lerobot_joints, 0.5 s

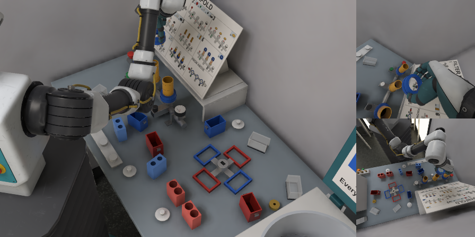R joints 50 13 88 34 -105 -25, 597 -252 318, -1 0 -100, 81 58 0, 53, tips 15 13 124, 21 81 125, 4 81 125, -13 75 121, -28 76 109. Torso joints 424. Base. Camera -555 -525 1186, 66 11 -74, 17 -99 0
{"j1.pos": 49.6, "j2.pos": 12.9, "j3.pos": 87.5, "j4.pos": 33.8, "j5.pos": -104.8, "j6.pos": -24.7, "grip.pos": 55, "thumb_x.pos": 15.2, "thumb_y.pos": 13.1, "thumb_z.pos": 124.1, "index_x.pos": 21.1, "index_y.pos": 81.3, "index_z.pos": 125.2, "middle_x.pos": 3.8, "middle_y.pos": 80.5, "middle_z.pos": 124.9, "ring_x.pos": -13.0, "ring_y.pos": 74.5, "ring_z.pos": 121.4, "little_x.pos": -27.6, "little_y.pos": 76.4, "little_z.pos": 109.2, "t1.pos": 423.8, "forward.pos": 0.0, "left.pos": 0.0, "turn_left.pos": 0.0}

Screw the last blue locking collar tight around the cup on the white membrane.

{"j1.pos": 43.0, "j2.pos": 9.5, "j3.pos": 80.7, "j4.pos": 32.1, "j5.pos": -93.7, "j6.pos": -33.9, "grip.pos": 40, "thumb_x.pos": 16.0, "thumb_y.pos": 26.1, "thumb_z.pos": 122.4, "index_x.pos": 20.8, "index_y.pos": 71.9, "index_z.pos": 124.5, "middle_x.pos": 4.0, "middle_y.pos": 75.3, "middle_z.pos": 123.9, "ring_x.pos": -13.0, "ring_y.pos": 74.3, "ring_z.pos": 121.4, "little_x.pos": -27.6, "little_y.pos": 76.3, "little_z.pos": 109.2, "t1.pos": 423.8, "forward.pos": -0.1, "left.pos": 0.0, "turn_left.pos": 0.0}
